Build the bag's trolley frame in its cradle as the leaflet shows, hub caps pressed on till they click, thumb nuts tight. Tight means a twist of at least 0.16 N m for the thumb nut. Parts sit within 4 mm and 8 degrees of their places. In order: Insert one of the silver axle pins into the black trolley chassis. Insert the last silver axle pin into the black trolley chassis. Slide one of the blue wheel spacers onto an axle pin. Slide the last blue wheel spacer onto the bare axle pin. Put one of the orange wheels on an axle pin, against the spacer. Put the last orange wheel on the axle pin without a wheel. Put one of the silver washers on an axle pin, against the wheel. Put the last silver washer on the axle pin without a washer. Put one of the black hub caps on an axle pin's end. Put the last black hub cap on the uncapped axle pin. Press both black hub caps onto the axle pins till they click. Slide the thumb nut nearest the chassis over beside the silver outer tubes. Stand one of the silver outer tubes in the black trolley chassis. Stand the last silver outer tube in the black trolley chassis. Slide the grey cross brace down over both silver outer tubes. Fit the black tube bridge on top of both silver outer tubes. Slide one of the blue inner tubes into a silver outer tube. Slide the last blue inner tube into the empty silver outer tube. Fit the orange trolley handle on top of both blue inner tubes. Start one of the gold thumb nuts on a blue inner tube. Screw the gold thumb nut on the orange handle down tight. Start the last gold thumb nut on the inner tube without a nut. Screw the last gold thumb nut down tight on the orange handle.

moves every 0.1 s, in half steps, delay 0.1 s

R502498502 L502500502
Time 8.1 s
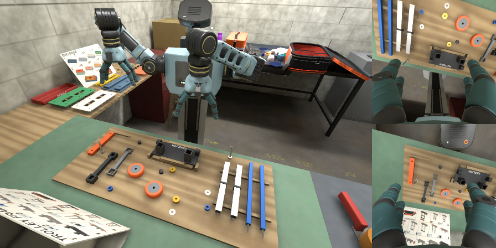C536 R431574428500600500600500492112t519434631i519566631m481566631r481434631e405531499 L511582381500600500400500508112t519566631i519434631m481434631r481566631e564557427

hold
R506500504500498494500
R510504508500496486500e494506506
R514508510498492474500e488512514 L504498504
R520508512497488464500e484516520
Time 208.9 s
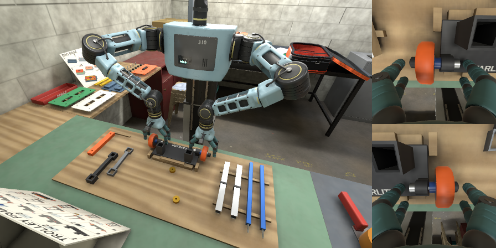C536 R466649425500600500405500531099t519442631i519558631m481558631r481442631e408548442 L524650406500600500405500531100t518558631i519442631m481442631r481558631e586554387

hold
hold
R500500504498502500500t500505500i500495500m500495500r500504500 Lt500496500i500505500m500505500r500496500
R500502504t500512500i500488500m500488500r500511500 Lt500489500i500512500m500512500r500489500
Rt500512500i500488500m500488500r500511500 Lt500489500i500512500m500512500r500489500
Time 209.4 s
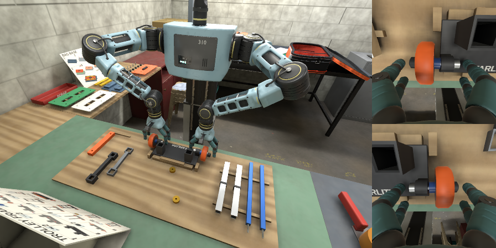C536 R466649425500600500405500531097t519444631i519557631m481557631r481443631e408548442 L524650406500600500405500531098t518557631i519443631m481443631r481558631e586554387

Rt500511500i500489500m500488500r500511500 L500498502t500489500i500512500m500512500r500489500
Rt500499500i500501500m500495500r500504500 Lt500501500i500501500m500505500r500491500
Rt500499500m500495500r500504500 Li500499500m500505500r500496500
Rt500501500i500499500m500499500r500501500 Lr500496500
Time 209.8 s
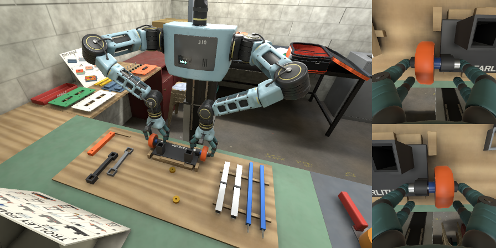C536 R466650425500600500405500531080t519452631i519549631m481544631r481455631e408548442 L524650406500600500405500531080t518548631i519452631m481456631r481545631e586554387

Rt500508500i500488500m500491500r500509500 Lt500493500i500510501m500509500r500493500
Rt500517500i500476499m500479498r500521498 Lt500484499i500523499m500520498r500481498
Rt500524498i500464496m500468494r500532494 Lt500477498i500535495m500530494r500470494
Rt500525498i500463495m500473493r500528494 Lt500476498i500538494m500527493r500473493
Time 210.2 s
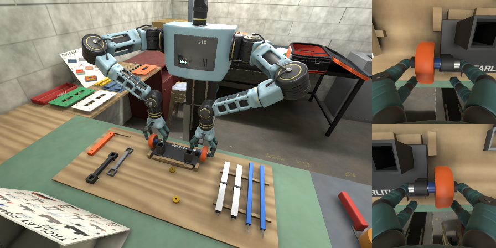C536 R466650425500600500405500531078t519453631i519547631m481535631r481464631e408548442 L524650406500600500405500531078t518547631i519453631m481465631r481536631e586554387

Rt500506500i500494500m500515501r500485501 Lt500494500i500506500m500485501r500515501
Rt500507500i500495499m500519500 L500498502t500493500i500505500m500481501
Rt500509500i500493499m500520500 Lt500491500i500506500m500479501
Rt500499500i500501500m500518499r500480500 Lt500500501i500498501m500482500r500520501
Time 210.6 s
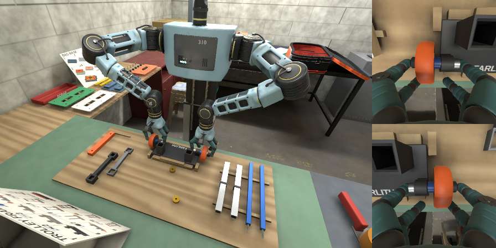C536 R466650425500600500405500531077t519453631i519547631m481535631r481470631e408548442 L524650406500600500405500531078t519547631i519453631m481465631r481531631e586554387

Rt500491501i500509501m500516500r500480500 Lt500508501i500491501m500484500r500519500
Rt500490501i500510501m500510500r500485500 Lt500510501i500490500m500490500r500515500
Rt500492500 Lt500508500
Rt500497500i500503500 Lt500503500
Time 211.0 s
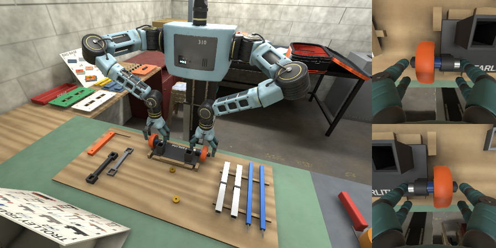C536 R466650425500600500405500531092t519446632i519554631m481555631r481447631e408548442 L524649406500600500405500531091t519554632i519446632m481445631r481553631e586554387

Li500499500
Rt500501500
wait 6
R498500504
hold
hold
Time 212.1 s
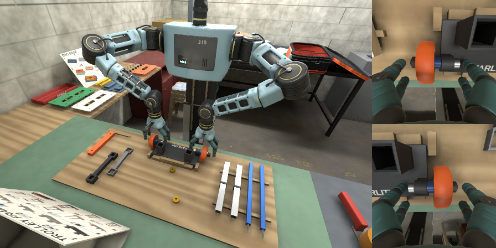C536 R466650425500600500405500531097t519444631i519557631m481556631r481444631e408548442 L524649406500600500405500531098t519557632i519443631m481444631r481556631e586554387

hold
R502476502 L500478502
R500454500500504500500 L502454500498496500500
R496432498500526500500 L510430492498478502500
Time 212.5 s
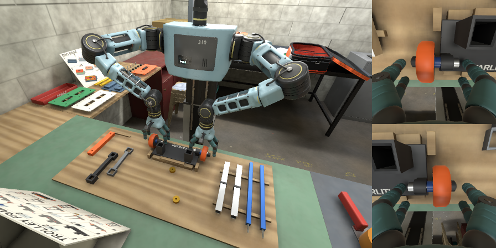C536 R466648425500600499405500531097t519444631i519557631m481556631r481444631e408548443 L524648406500600500405500531098t519557632i519443631m481444631r481556631e586554387

R490428494500552502500 L520424482500456502500e552460513
R482436486502572502500 L532438468502436502500e564464519
R474450480502580502500 L539460455502426502500
R468468476502572502500 L541482451502432502500
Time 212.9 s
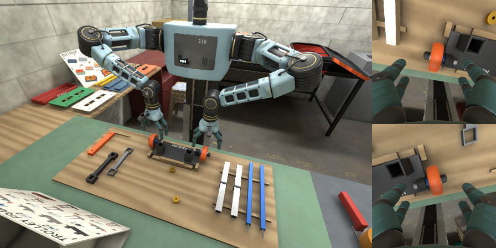C536 R464636424499600500418500558097t519444631i519557631m481556631r481444631e404541447 L527636403498600500400498506098t519557632i519443631m481444631r481556631e594547389

R466480474500558502500 L535492457502446502500
R476492482500534502500 L524498474500468500500
L512500488500484500500
R496498500500504500500
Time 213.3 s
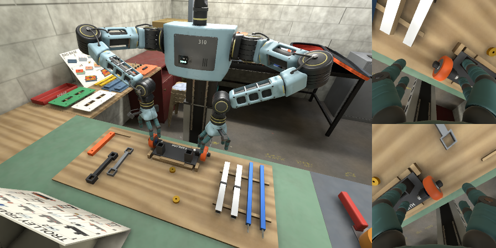C536 R459633420499600500440499580097t519444631i519557631m481556631r481444631e401541451 L533635396497600500403497476098t519557632i519443631m481444631r481556631e603546393

hold
hold
hold
L494484500500490500500t500490500i500511500m500511500r500489500
L484470496500476500500
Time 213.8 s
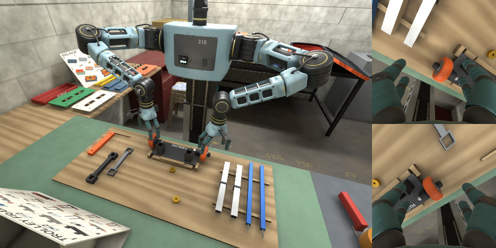C536 R459633420499600500441499581097t519444631i519557631m481556631r481444631e401541452 L533635395497600500403497475098t519557632i519443631m481444631r481556631e603547393

L460466489500454500500t500490500i500511500m500511500r500489500
L440472481500436500500t500490500i500511500m500511500r500489500
L424482475500420502500t500490500i500511500m500511500r500489500
L420490473498412502500t500490500i500510500m500510500r500491500e428504471
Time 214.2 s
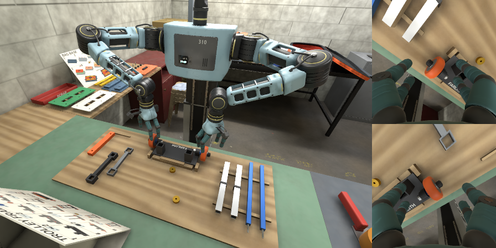C536 R459633420499600500441499581097t519444631i519557631m481556631r481444631e401541451 L528630394497600500411498454072t519544632i519456631m481456631r481543632e599546391

R500500502 L422494475498408502500t500498499i500505499m500505499r500495499
L426496477498406504500t500490498i500516497m500517497r500483497
L430498477500406504500t500496499i500506499m500506499r500494499
L432498479500406506500t500487498i500517497m500516497r500484497
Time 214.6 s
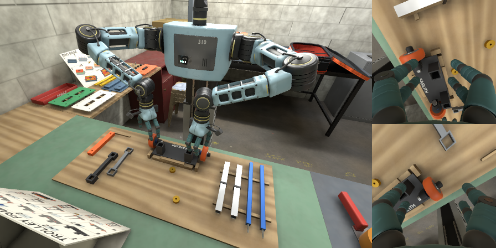C536 R459633420499600500441499581097t519444631i519557631m481556631r481444631e401541451 L514629389498600498447497416052t519535631i519467631m481468631r481532631e587547387

L432500477500406506500t500503501i500494501m500493501r500507501
L432504479500404506500e436512493
L430510477500404506500e432514495
Re502496496 L432516477500406506500e436524499
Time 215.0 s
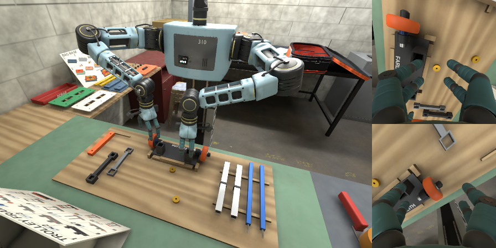C536 R459633420499600500441499581097t519444631i519557631m481556631r481444631e401541451 L502629385497600497500497400045t519532631i519471630m481471630r481529631e577550385

L434530479498406506500e436536505
L438544481498408508500e438542509
L452564485500412508500e442544511
L468578490500422508500e456548513
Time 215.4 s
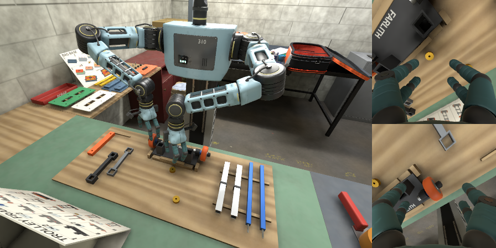C536 R458633420499600500441499581097t519444631i519557631m481556631r481444631e401540451 L490634381496600495553498415052t519534631i519466631m481466631r481534631e565555386

L484578496500446506500e474548514
L496566500498468504500e482540512
L502542500
hold
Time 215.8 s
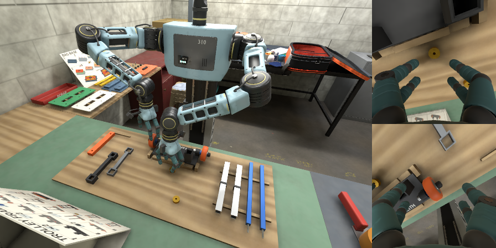C536 R458633420499600500441499581097t519444631i519557631m481556631r481444631e401540451 L486647379495600494580500440052t519534631i519466631m481466631r481534631e559563388

hold
hold
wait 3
L504498500
hold
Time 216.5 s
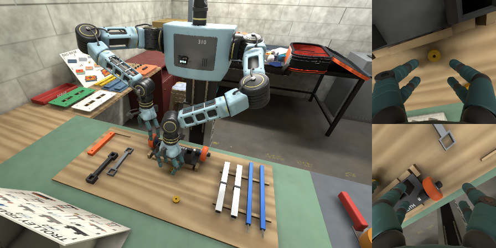C536 R458633420499600500441499581097t519444631i519557631m481556631r481444631e401540451 L486649379495600493581500442052t519534631i519466631m481466631r481534631e559564388

hold
hold
L500514502t500494500i500506500m500506500r500494500
L500528504t500488500i500512500m500512500r500488500
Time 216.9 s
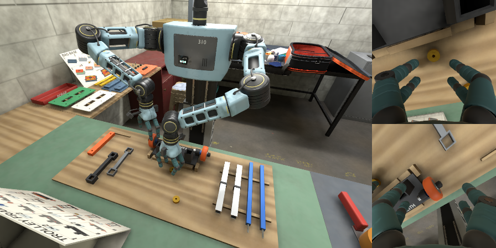C536 R458633420499600500441499581097t519444631i519557631m481556631r481444631e401540451 L486649379495600493581500442052t519534631i519466631m481466631r481534631e559564388

L500540504t500488500i500512500m500512500r500488500
L502540502t500489500i500512500m500512500r500488500
L502532502i500505500m500505500r500495500
L502522502i500505500m500505500r500495500
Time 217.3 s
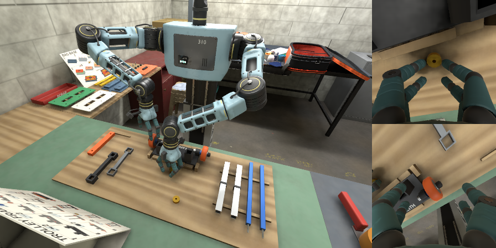C536 R458633420499600500441499581097t519444631i519557631m481556631r481444631e401540451 L486656379495600493581500442024t519520632i519480631m481479631r481521631e558567389

L502512502t500496499i500504499m500504499r500496499
Lt500492497i500511497m500509497r500491497
Lt500491497i500512496m500509497r500491497
Lt500490497i500514496m500509497r500490497
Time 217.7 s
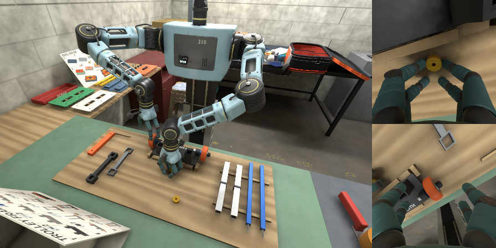C536 R459633420499600500441499581097t519444631i519557631m481556631r481444631e401540451 L486658379495600493581500442022t519519631i519480631m481486629r481514630e557568390

Lt500489496i500516494m500507497r500493497
hold
Lt500491497i500513496m500501500r500500499
Lt500492498i500512496m500498501r500502501
Li500511496
hold
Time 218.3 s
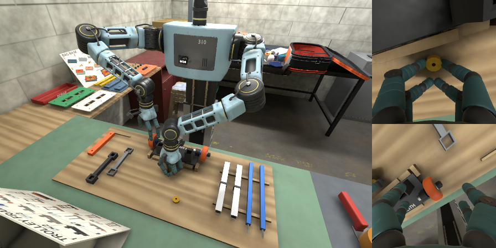C536 R459633420499600500441499581097t519444631i519557631m481556631r481444631e401540451 L486658379495600493581500442022t519518631i519480631m481492627r481508627e557568390

Lt500492498i500511497r500501501
Lt500493498i500510497m500498501r500502501
L506494496
L518484486t500494498i500509497m500498501
L538478469i500509498m500498501r500502501
L557480451
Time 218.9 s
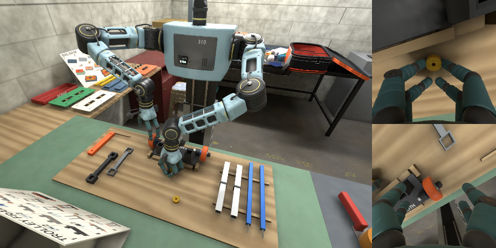C536 R458633420499600500441499581097t519444631i519557631m481556631r481444631e401540451 L487656377495600493581500441023t519519631i519480631m481490629r481510629e558568390

L575488437
L583492429
L585496427t500495499i500509497m500499500
L585498427r500501500
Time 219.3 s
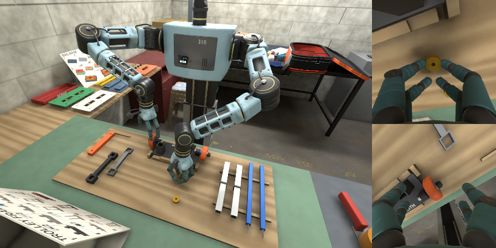C536 R459633420499600500441499581097t519444631i519557631m481556631r481444631e401540451 L499654367495600493581500441023t519518631i519479632m481488629r481511629e567565388

L583502429m500499500
L581504429i500508498m500499500r500501500
L571510439i500507498m500498500r500501500
L553518455r500501500
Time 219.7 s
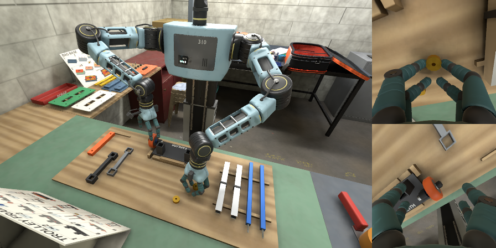C536 R459633420499600500441499581097t519444631i519557631m481556631r481444631e401540451 L513655354495600493581500441023t519519632i519480631m481487629r481512629e576564388

L532518476m500499500
L514512490i500510497m500502500r500499500
Lt500493498i500511496m500503499r500497499
Li500512496m500504499
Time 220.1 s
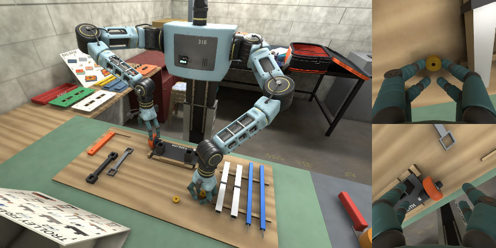C536 R459633420499600500441499581097t519444631i519557631m481556631r481444631e401540451 L518658349495600493581500441023t519518632i519480631m481487629r481513629e579566388

Li500511497m500502500
L502500502t500494498i500509497m500500501r500501500
Lt500496498i500507498m500499500r500501500
Lt500499499i500502499
Lt500501500i500499500
Lt500503500i500497500m500497500r500503500
Lt500505500i500495500m500495500r500505500
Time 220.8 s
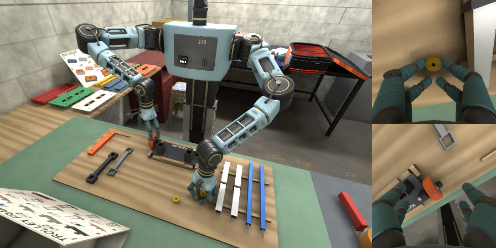C536 R459633420499600500441499581097t519444631i519557631m481556631r481444631e401540451 L518658349495600493581500442025t519519631i519479631m481489629r481511629e579566388

Lt500507500i500492500m500489502r500511502
Lt500505500i500497500m500489502r500511502
Lm500491502
Lr500505501
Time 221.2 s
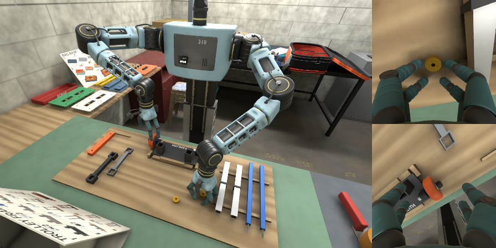C536 R459633420499600500441499581097t519444631i519557631m481556631r481444631e401540451 L519658349495600493581500442037t519526631i519472631m481480630r481520630e579566389

Li500501500
Lm500498500r500502500
Lt500499500
Lr500501500
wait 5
L500498504
hold
hold
hold
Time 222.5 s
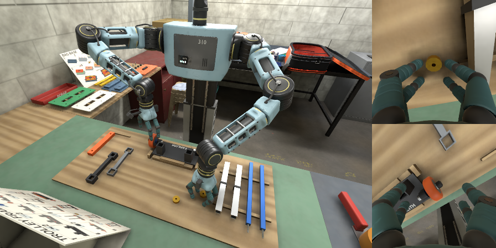C536 R459633420499600500441499581097t519444631i519557631m481556631r481444631e401540451 L518658350495600493581500442036t519526631i519473631m481474631r481526631e579566389

R486498502500508500500 L500478502t500505500i500495500m500495500r500505500e502484496
R468498504500516500500 L506456500502496500500
R446496505500532502500 L530432498504488498500i500496500
R430496505500546502500e463516565 L560422495506478498500t500502500
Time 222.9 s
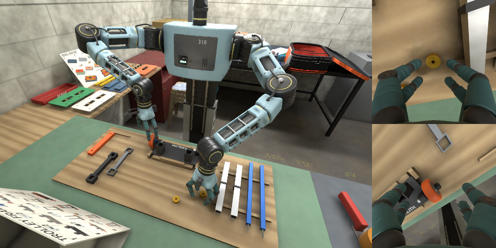C536 R456633420499600501445499584097t519444631i519557631m481556631r481444631e400540453 L519654349495600493582500442044t519530631i519470631m481470631r481529631e580564388

R422496505500556502500e463520573 L598430493508468496500
R420496505500558502500 L624446490510464496500
R428496505500548502500 L634470488510464496500
R442496505500536502500 L628488488508470496500
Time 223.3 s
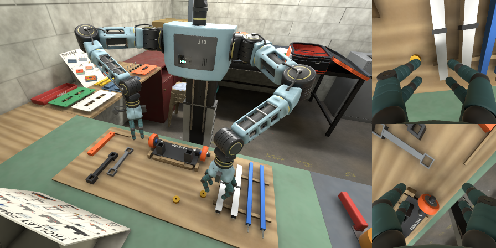C536 R442632420499600501474499597097t519444631i519557631m481556631r481444631e394542465 L535643348498600497591501458046t519531631i519469631m481469631r481530631e592557389

R464498503502520502500 L598510493506480496500
R482500502502510502500e496508510 L562526495
L528524500502496498500
R498500502 L510514500
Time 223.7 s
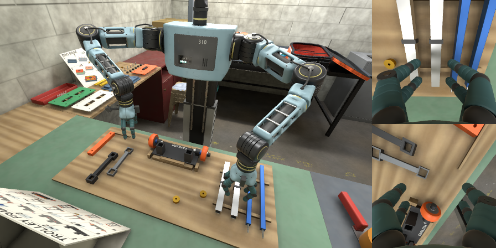C536 R436632421498600502487498599097t519444631i519557631m481556631r481444631e391543471 L551644346499600500595501468046t519531631i519469631m481469631r481530631e602556393

hold
hold
hold
L500514504t500495500i500505500m500505500r500495500
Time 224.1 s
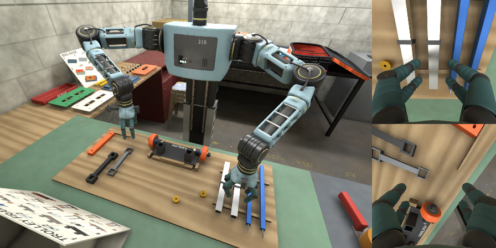C536 R436632421498600502487498599097t519444631i519557631m481556631r481444631e391544471 L551646346500600500595500469046t519531631i519469631m481469631r481530631e602557394

L498532504
L498544504t500495500i500505500m500505500
L500546502t500495500i500506500m500505500r500495500
L500536502t500495500i500506500m500505500r500495500
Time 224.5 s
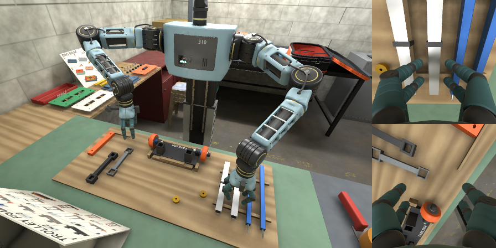C536 R436632421498600502487498599097t519444631i519557631m481556631r481444631e391544471 L551651346500600500595500469036t519526631i519474631m481474631r481526631e600559393

L500526502t500495500i500506500m500505500
L502514502t500495500i500506500m500505500r500496500
Lt500495500i500506500m500505500r500496500
Lt500495500i500506500m500505500r500496500
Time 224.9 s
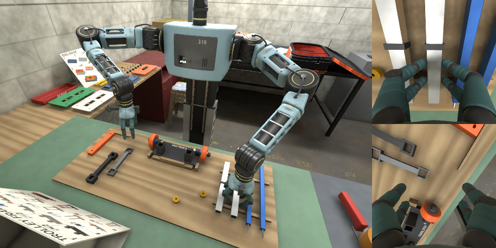C536 R436632421498600502487498599097t519444631i519557631m481556631r481444631e391544471 L551655346500600500595500469022t519519631i519481631m481480631r481521631e598561393

L500498502t500495500i500501500m500505500r500496500
Lt500500499m500501500r500496500
Lt500498499i500504499m500502499r500499500
Lt500490497i500517494m500514495r500488496
Lt500482493i500527487m500525488r500477489
Lt500478489i500533481m500531483r500469483
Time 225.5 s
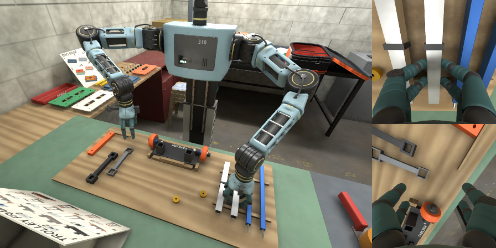C536 R436632421498600502487498599097t519444631i519557631m481556631r481444631e391544471 L551655346500600500595500469017t519517631i519483632m481484631r481517631e598561393

Li500532482r500470484
Lt500479490
hold
R500486502 L500486502
R500464502 L500466502
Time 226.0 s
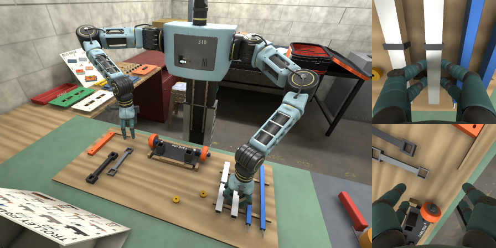C536 R436632421498600502487498599097t519444631i519557631m481556631r481444631e391544471 L551655346500600500595500469015t519516630i519484631m481484631r481516630e598561393

R500442502 L494436508e516466500
R502430504 L484406516
R500438504 L462390533
R500462504500500500500 L437388551
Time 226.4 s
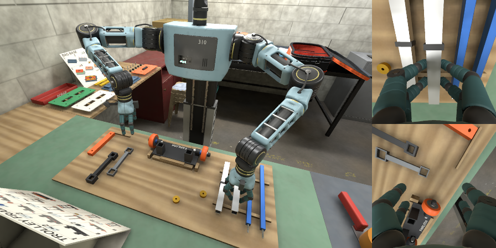C536 R436624421498600502487498599097t519444631i519557631m481556631r481444631e391542474 L550647347500600500595500469015t519516630i519484631m481484631r481516630e601557393

L415396567
L401408575
L397420579504508508500
L401428579506524524500
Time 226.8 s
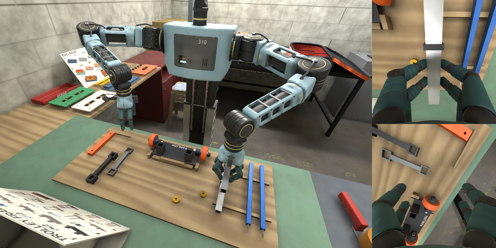C536 R436620421498600502487498599097t519444631i519557631m481556631r481444631e390540476 L538629357500600499595500469015t519515630i519484631m481484631r481516630e601550393

L409436575511542540500
L421442567509554554500e522496512
L429448561507560562500e534508520
L435452555501562568500e538514523
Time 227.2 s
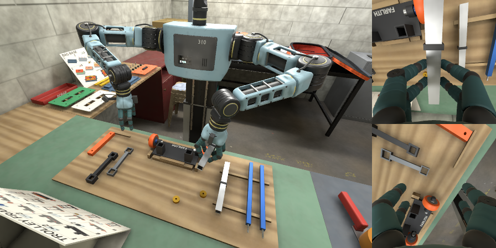C536 R436620421498600502487498599097t519444631i519557631m481556631r481444631e390540476 L521618369482598505586518451015t519515630i519484631m481484631r481516630e602549393

L439454553497560570500
L441456549491558572500
L443458547485554574500
L443460547481550578500
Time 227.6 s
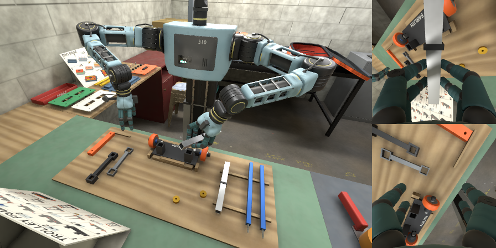C536 R436620421498600502487498599097t519444631i519557631m481556631r481444631e390540476 L509610378450585516551544426015t519515630i519484631m481484631r481516630e608551397

L443462547475546580500
L443462547471542580500
L441462547467536580500
L439460549465530581500
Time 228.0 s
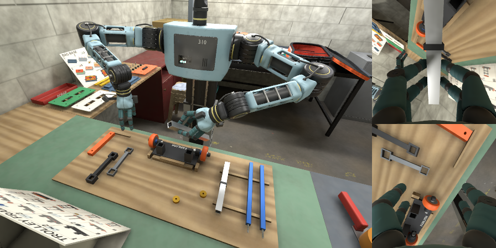C536 R436620421498600502487498599097t519444631i519557631m481556631r481444631e390540476 L499603387423558525506546412015t519515630i519484631m481484631r481516630e612559401

L435458553463524583500
L429458559463518581500
L423466561465510575500
L419482563471504562500
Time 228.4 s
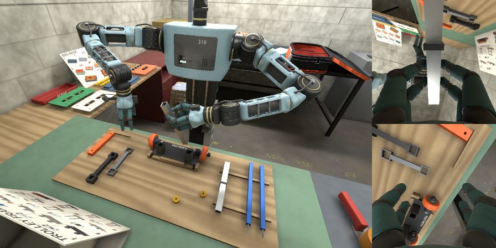C536 R436620421498600502487498599097t519444631i519557631m481556631r481444631e390540476 L487595395408524531474522406015t519515630i519484631m481484631r481516630e609572404

L431504555479500544500
L455530537488500524500
L480536518
L494526506
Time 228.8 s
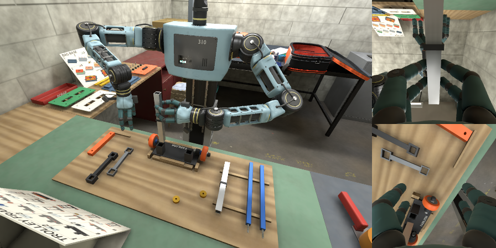C536 R436620421498600502487498599097t519444631i519557631m481556631r481444631e390540476 L475594404405502532468500405015t519515630i519484631m481484631r481516630e601587409

L500510502500498502500
L502502502
L502500502
Lt500480491r500471484
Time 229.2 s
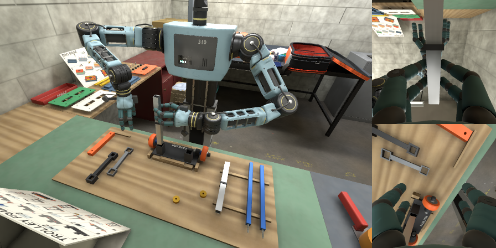C536 R436620421498600502487498599097t519444631i519557631m481556631r481444631e390540476 L474598405405500531469499405015t519515630i519484631m481484631r481516630e599590411

L502500502
L502504502500502500500
L502508502500504500500
L502512504
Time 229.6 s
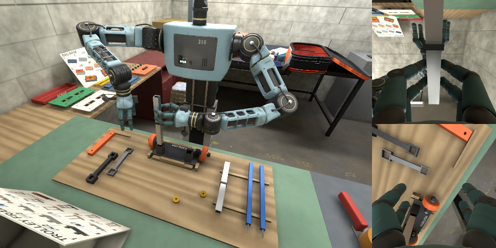C536 R436620421498600502487498599097t519444631i519557631m481556631r481444631e390540476 L474598405405500532468499405015t519515630i519484631m481484631r481516630e600590411

L502512504
L502514502
L502512502
L500514502
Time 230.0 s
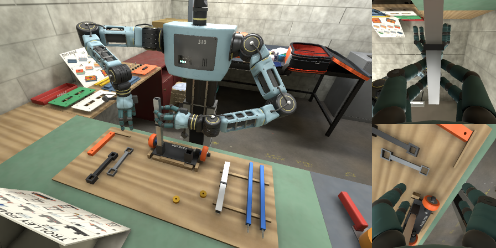C536 R436620421498600502487498599097t519444631i519557631m481556631r481444631e390540476 L475601405406500533467499406015t519515630i519484631m481484631r481516630e599591411

L500512502
L502514502
L502510502
hold
